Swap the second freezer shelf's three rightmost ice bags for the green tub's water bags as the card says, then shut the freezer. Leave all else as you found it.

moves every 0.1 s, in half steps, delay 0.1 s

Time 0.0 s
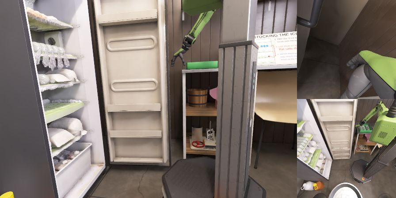C511 R567498602500600500421500562096t515488623i521606624m504606625r487607622e627392568

hold
R500494500
R500480500e500480500
R500462500e500464500
R499452497e501456498
R499450497e503454499
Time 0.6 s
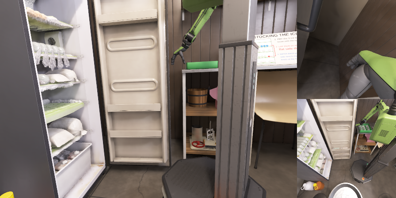C511 R567492602500600500421500562096t515488623i521606624m504606625r487607622e627386568

R501458498e500458500
R500474500e500474500
R500492500
hold
hold
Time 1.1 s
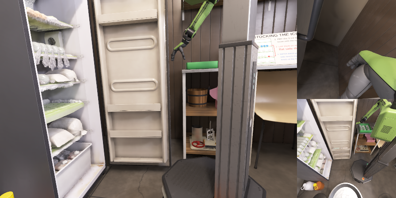C511 R567486602500600500421500562096t515488623i521606624m504606625r487607622e627380568

hold
B500500499
B499500491
B497500476
R503500499 B494500458
B492500443
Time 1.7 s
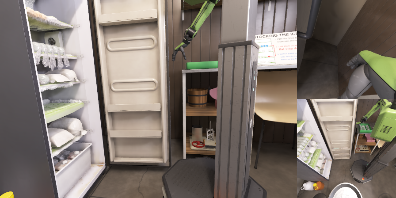C511 R574486602500600500424500565096t515488623i521606624m504606625r487607622e635380564

B490501433
R503500499 B490501428
B490501430
B492501438
B493500449
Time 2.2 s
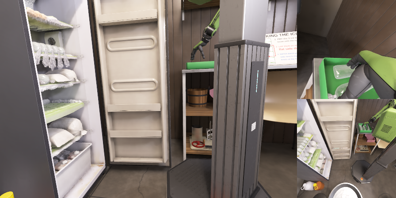C511 R616487595500600500442500581096t515488623i521606624m504606625r487607622e665380543

B495500464
R496500501 B497500482
R496498501
hold
hold
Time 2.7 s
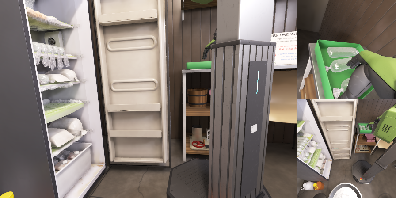C511 R630486590500600500449500586096t515488623i521606624m504606625r487607622e673380536

R498500500
hold
hold
hold
E496499
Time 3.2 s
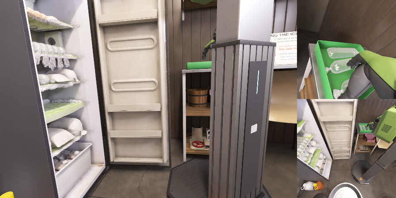C511 R629486590500600500449500586096t515488623i521606624m504606625r487607622e672380537

E476492
E445482
E413471
E391464
E389464
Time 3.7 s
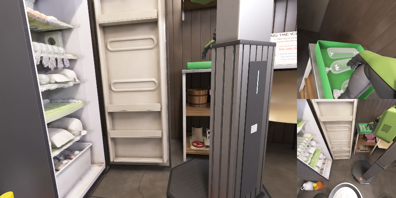C511 R629486590500600500449500586096t515488623i521606624m504606625r487607622e672380537

E406469
E439480
hold
hold
hold
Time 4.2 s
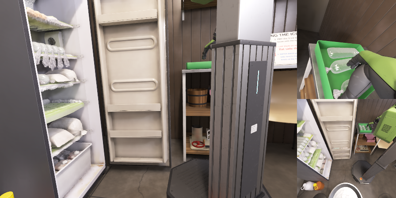C511 R629486590500600500449500586096t515488623i521606624m504606625r487607622e672380537

hold
hold
hold
R509494509510514502500t500504501i500496501m500496500r500496500
R517488519518528505500t500512501i500488501m500488500r500488500
R528486523523538507500t500511501i500488501m500488500r500488500
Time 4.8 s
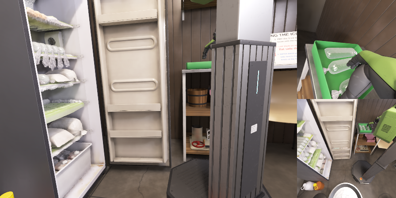C511 R631485592499600506457494590094t515492624i521600625m504602625r488602622e676383533

R534486522524542509500t500513500i500488500m500488500r500488500
R535490520522544510500t500512500i500489500m500488500r500488500
R535492520519546509500t500512500i500489500m500488500r500488500
R534494518517546510500t500513500i500489500m500488500r500488500
R533498516515548509500t500512500i500489500m500488500r500488500
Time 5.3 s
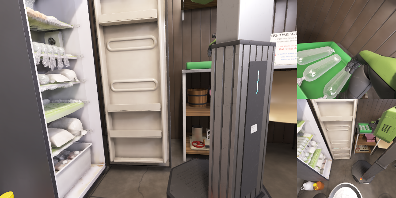C511 R640482599496597525496475597055t515512624i521582626m504582625r488582622e684399519

R535502515513548510500t500510500i500488500m500488500r500488500
R534502513510550509500t500509500i500489500m500489500r500489500
R532504514509550509500t500508500i500494500m500495500r500495500
R531504515506550508500t500503500i500496500m500496500r500497500
R531504515504550509500t500503500
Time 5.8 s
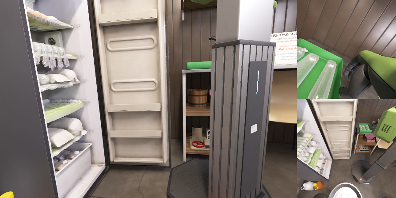C511 R650484603502594534545468584028t515525624i521568626m504569625r488569622e682420510

R530502513504550509500t500503499i500496499m500497499
R531502510502550510500t500501500i500500499m500499500r500499500
R532504508500550509500i500501500
R531504506498550510500
R528504505497550508500
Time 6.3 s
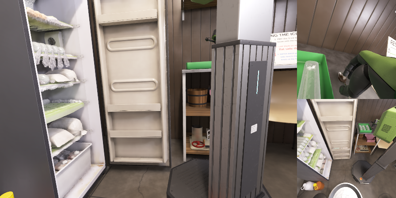C511 R657485605508594532576473559026t515526624i521568625m504567625r488568622e672435511

R528504503497550508500
R528506503495550509500
R525506502495550509500
R524506500493550510500
R523504497493548510500
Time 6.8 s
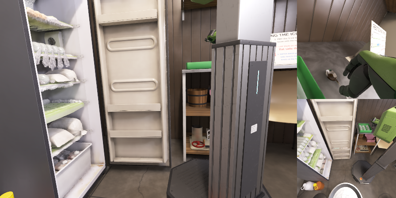C511 R663487605513597523596483520026t515526624i521568625m504567625r488568622e660442520

R520504496493548510500
R520504496493550510500
R519504494493548510500
R516502493492544508500
R512502493492538508500
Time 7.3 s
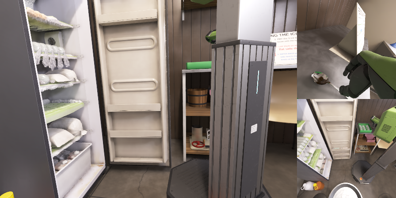C511 R668489604512599511597491478026t515526624i521568625m504567625r488568622e649441531

R507502495495524504500
hold
hold
hold
hold
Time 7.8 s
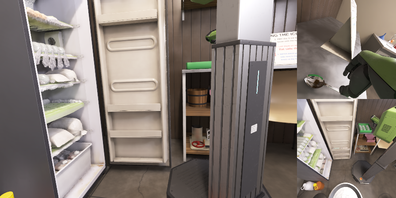C511 R669489603511599508595492468026t515526624i521568625m504567625r488568622e647439534

R504522509503492501500
R507546516504484505500
R509560520505482507500
R506556519507482506500
R503544512506486504500
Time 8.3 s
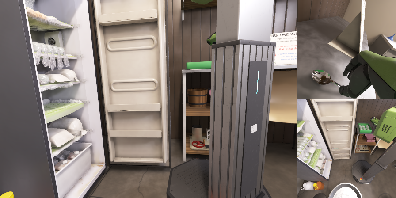C511 R670500607506599512598496479026t515526624i521568625m504567625r488568622e645441533

R502532504503490503500
R501524502503494501500
R500522500503496501500
R500516500
R500506500500498500500
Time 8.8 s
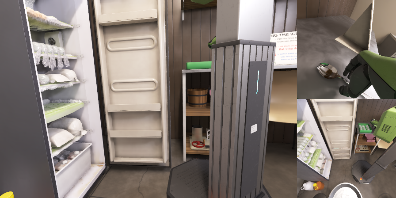C511 R671506608504599515599499485026t515526624i521568625m504567625r488568622e645442532

hold
Rm500501500
Rt500505500i500495500m500496500r500496500
Rr500495500
Rt500505500i500494500m500496500r500495500
Rt500505500i500494500m500496500r500495500
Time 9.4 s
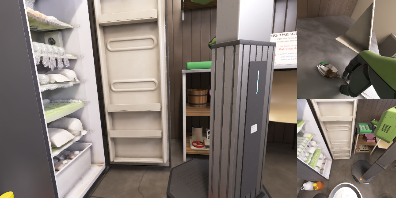C511 R671506608504599514599498486018t515530624i521563626m504563625r488563622e645442532

Rt500505500i500494500m500496500r500495500
Rt500505500i500494500m500496500r500495500
Rt500505500i500494500m500496501r500495500
Rt500505500i500494500m500496501r500495500
Rt500505500i500494500m500496501r500494500
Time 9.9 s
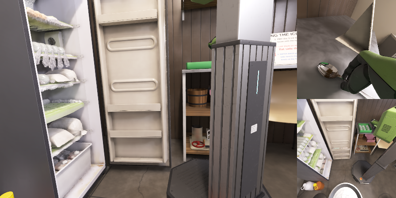C511 R671506608504599514599498485005t515537625i521555626m504558625r488557622e645442532

Rt500502500m500495500r500495500
Rt500500499i500498499m500494499r500499499
Rt500507498i500495498m500500499r500498499
Rt501512497i499494498
Rr500499500
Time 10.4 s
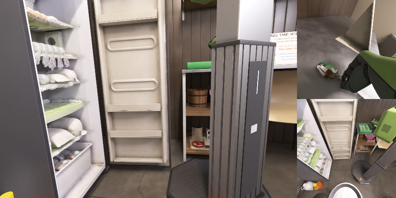C511 R671506608504599514599499486000t515537625i521552626m504553625r487553622e645442532

Rr500498499
Rt500509497i500493497
Rt500508497m500499500
hold
hold
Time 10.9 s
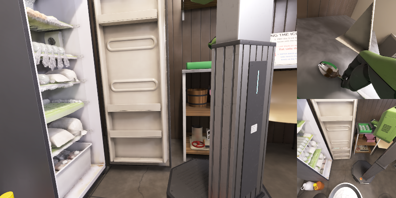C511 R671506608504599514599499485000t515541624i521551625m504554624r487552621e645442532

hold
R500486500499500498500t501512495i499493497m500498499r501499500
R499474498498502496500t502519492i498489495m500496498r501498499
R499466498t502516494i498489496m500497499
R498464501500500496500t502511496i499492497m500499500r500499500
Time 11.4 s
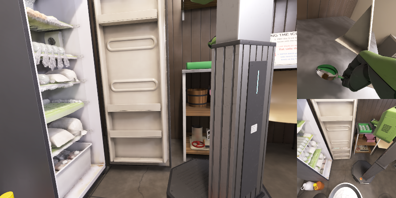C511 R671502608505599514599497485000t514545622i520551625m504552624r488550620e646442532

R498464501500500496500r500501500
R500468500r500501500
R500480500
Ri499493497
R499498498500500500500
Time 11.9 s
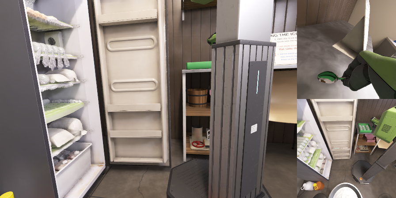C511 R670496608508599514599494484000t513546622i521549625m504553624r488551620e648441531

hold
hold
R500500500m501493495r501494496
Rm501489493r502489494
Rm501489493r502489493
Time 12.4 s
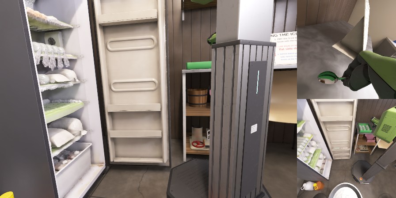C511 R671496608508599514599494484000t513545622i521550625m504552623r489548618e648441531

Rm500489493r501490493
Rm500489492r501490492
Rr500490492
Rm502489492r501491491
Rr501492491
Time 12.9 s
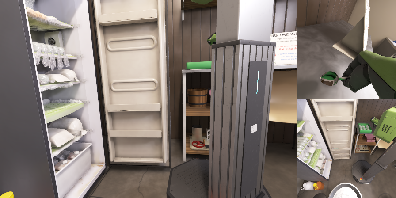C511 R670496608508599514599494484000t514544623i521550625m505549621r490530605e648441531

Rr502493492
Rr501496493
Rr501498495
Rr500499496
R500498500r500499496
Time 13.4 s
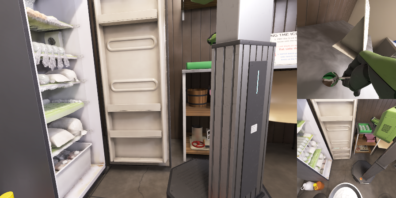C511 R670496608508599514599494484000t514544623i521550625m505548621r492523594e648441531

R502496504511506500500r500499496
R501494508523510498500r500500496
R502494510531512497500r500500496
R502492510535514500500r500500496
R500490511536514502500r500500496
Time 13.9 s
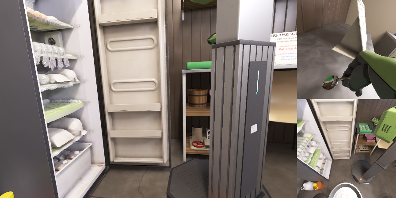C511 R671494611511593535597498474000t514544623i521550625m505548621r492522587e651442528

R496490511537514504500r500500496
R493490510537514504500r500500496
R492490506537514505500r500501496
R491488504536512508500r500501496
R488488503536512508500r500501497
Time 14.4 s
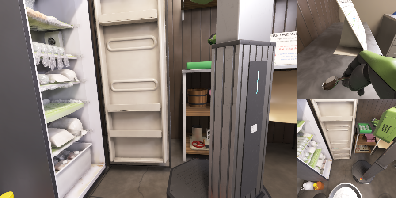C511 R670491614512579559593512465000t514544623i521550625m505548621r492523581e655443523

R487488501535512511500r500501496
R485490500534512513500r500501496
R484490498532510512500
R486492498527508512500r500501496
R490496498517504508500r500501497
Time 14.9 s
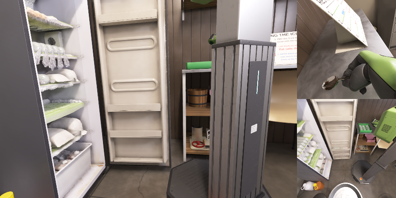C511 R666488614511559580586534463000t514544623i521550625m505548621r492525575e660443517

R496498500r500501497
Rr500502497
Rr500502497
Rt507492502r499502497
Rt511484502r499502497
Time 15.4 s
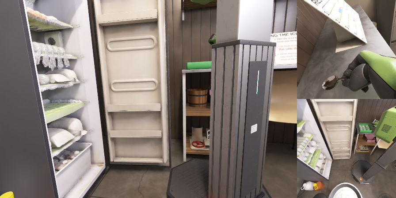C511 R666488614511559580586535463000t515542623i521550625m505548621r492527571e661443517

Rt511484501m500489492r499502497
Rt510485500m500491492r500502497
Rt509490499m500493493r500502497
Rt509494499i500499500m500495494r500502497
Rt508497499m500498495r500502496
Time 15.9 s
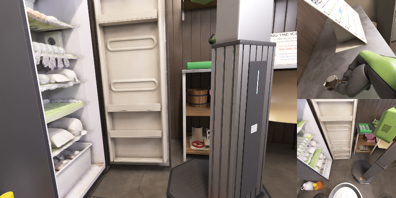C511 R666488614511559580586535463001t532521624i520543622m505532607r491531566e661443517

Rt507499499m500499496
Rt507499499m500499496r500502497
Rt507500499m500499496r500502497
Rt507500499m500499496r500503498
Rt506500499m500499496r500503498
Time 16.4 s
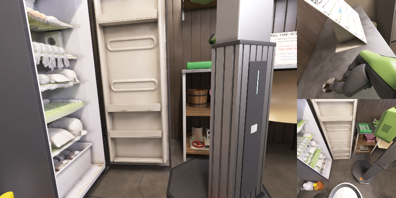C511 R666488614511559580586535463001t542520623i520543622m505530601r491533561e661443517

Rt506500498m500500496r500503499
Rt506500498i501506502m500500496r499503499
Rt506500498m500500496r499503499
Rt506500498m501500496r498503499
Rt506500498i500506501m501500496r499501499
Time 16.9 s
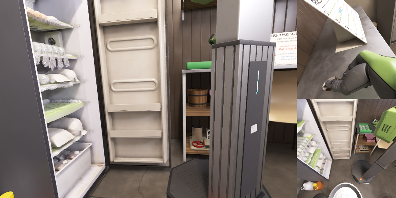C511 R666488614511559580586535463004t552520620i521548624m506530594r489539559e661443517

Rt506500498i500506501m501500496r500500499
Rt506501498i500504501m500500496r501499499
Rt506501498i500499499m500500496
Ri500497498m499500496
Rm499500496
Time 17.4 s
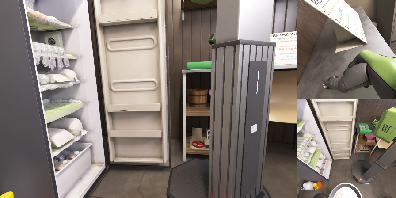C511 R666488614511559580586535463004t561521617i521551624m506531589r490538558e661443517

Ri500497498m499501496
Ri500496498m500501496
Ri500496498m500501497
Ri500497498m501501496
Rm501501496
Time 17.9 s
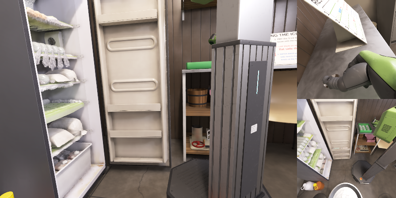C511 R666488614511559580586535463002t561521617i521546621m505532583r490538558e661443517

Ri499498498m502501496
Ri499498498m502501496
Ri500498498m501501497
Ri500498498m499502497
Ri500498498m497502497
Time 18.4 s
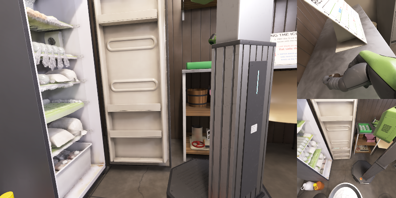C511 R666488614511559580586535463002t561521617i520543618m507534578r490538558e661443517

Rt502490499i500498498
Rt499505501i500499499m497500500
Rt496520500i500501500m499499502
Rt494526498i500498497m500498503
Rt494526495m503498503
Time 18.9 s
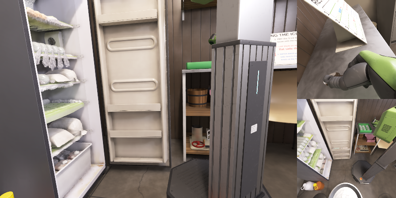C511 R666488614511559580586535463000t558535617i521542616m504534578r490538558e661443517

Rt494524493i499497496
Rt496519494i498497496m502500500
Ri498497497m501502498
Rt498505498i499498499m500502497
Ri500499502m499502498
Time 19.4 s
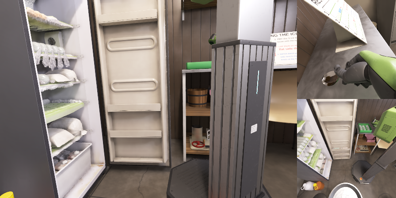C511 R666488614511559580586535463000t552560609i519538611m507534577r490538558e661443517

Rm498502499
Rt499500500i501501502m497501500
Ri502504503m498500502
Rt491499503i502505503m499500494
Rt483499504i502505502m501499492
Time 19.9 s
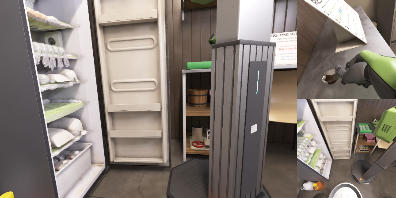C511 R666488614511559580586535463000t549560610i521541616m504535577r490538558e661443517

Rt483500504i500503500m502500494
Rt483501501i499500498m502501497
Rt482499501i498496496m502503498
Rt481496502i498492494
Rt481493503i499491494m502503499
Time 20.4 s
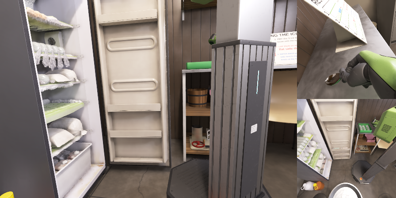C511 R666488614511559580586535463000t536560611i521543615m506537570r490538558e661443517

Rt481493503i499495497m501502500
Rt484494503m501502501
hold
hold
R489502465491500495500
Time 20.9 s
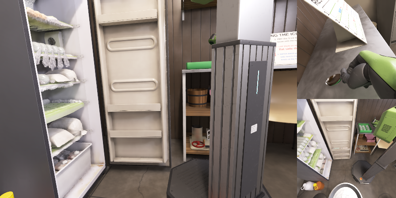C511 R666488614511559580586535463000t534560609i520543615m507538571r490538558e661443517

R477504429484500489500
R471504406480498489500
R470504397480498489500
R469506396478498490500
R469508396477498493500
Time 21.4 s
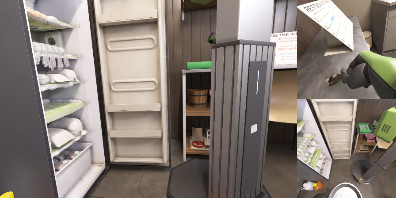C511 R660489591516570570589520460000t534560609i520543615m507538571r490538558e666444507

R469510396478496494500
R468512394479496496500
R467514396478496501500
R466518399479496503500
R466524399478496505500
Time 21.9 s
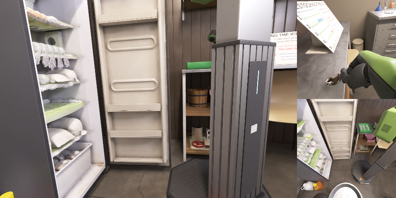C511 R651493562515582555591510461000t534560609i520543615m507538571r490538558e670446494

R467532401477496508500
R467542405476492511500
R467550410475490513500
R467558416476488515500
R467564421477486517500
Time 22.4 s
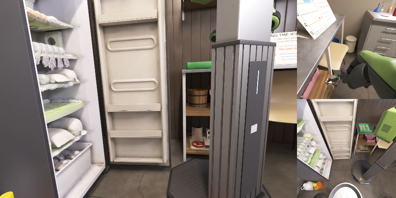C511 R644504540504592539593512465000t534560609i520543615m507538571r490538558e668450477

R468568422478486519500
R469572424478488519500
R468574427480488520500
R466574428482488519500
R468574427482488519500
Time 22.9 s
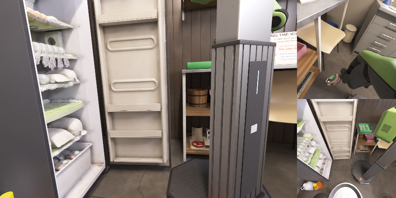C511 R635525518483597519594522473000t534560609i520543615m507538571r490538558e662453460

R468574427485490520500
R468576427487490519500
R468576427488490518500
R466574428488490518500
R468574427491490519500
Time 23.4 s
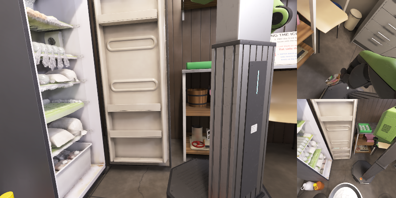C511 R627543500468594507592533478000t534560609i520543615m507538571r490538558e653454447

R468574427493488518500
R468572427492488517500
R470566432494490516500
R472556442497492512500
R485532465499494507500
